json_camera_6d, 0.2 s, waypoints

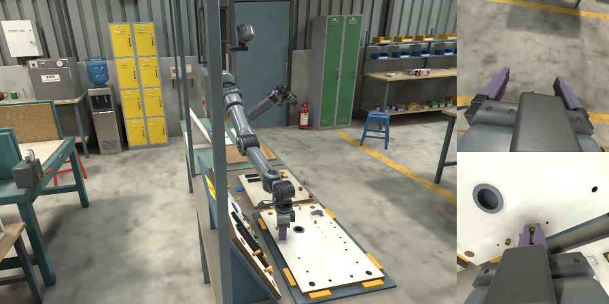R 220 341 1226, 5 93 38, -11 38 -92, 10. L 528 -335 2277, 70 58 42, 19 42 -89, 94. Base. Camera 821, -4 -93 -37
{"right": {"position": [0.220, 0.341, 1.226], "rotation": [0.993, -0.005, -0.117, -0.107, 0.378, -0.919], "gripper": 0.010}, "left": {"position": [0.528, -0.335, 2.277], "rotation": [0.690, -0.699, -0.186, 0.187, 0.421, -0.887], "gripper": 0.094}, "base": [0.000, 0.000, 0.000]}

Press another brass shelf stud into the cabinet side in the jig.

{"right": {"position": [0.220, 0.345, 1.231], "rotation": [0.993, -0.003, -0.116, -0.106, 0.384, -0.917], "gripper": 0.000}, "left": {"position": [0.527, -0.336, 2.279], "rotation": [0.691, -0.699, -0.187, 0.187, 0.422, -0.887], "gripper": 0.094}, "base": [0.000, 0.000, 0.000]}
